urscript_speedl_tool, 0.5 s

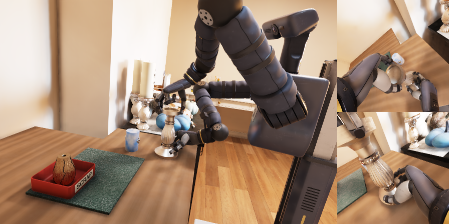R 41 369 797, -73 56 -38, -46 0 89, 41, tips 18 8 125, 18 85 126, 6 44 66, -10 41 59, -22 41 53. L 34 204 794, 0 100 -1, 99 0 -11, 65, tips 16 -6 124, 24 -86 126, 6 -87 125, -10 -40 58, -21 -40 52. Camera 397, 3 26 97, 99 -11 0

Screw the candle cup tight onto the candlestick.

speedl(in_tool([0.000, 0.000, 0.000, 0.00, 0.00, 0.00]), a=5) # right
rq_move(186) # right
set_thumb([0.000, 0.000, 0.000]) # right
set_index([0.000, 0.000, 0.000]) # right
set_middle([0.000, 0.000, 0.000]) # right
set_ring([0.000, 0.000, 0.000]) # right
set_little([0.000, 0.000, 0.000]) # right
speedl(in_tool([0.000, 0.001, 0.001, 0.01, 0.01, 1.72]), a=5) # left
rq_move(122) # left
set_thumb([0.000, -0.005, -0.001]) # left
set_index([0.000, 0.003, -0.001]) # left
set_middle([0.001, 0.002, 0.000]) # left
set_ring([-0.002, -0.005, -0.003]) # left
set_little([-0.001, -0.002, -0.004]) # left
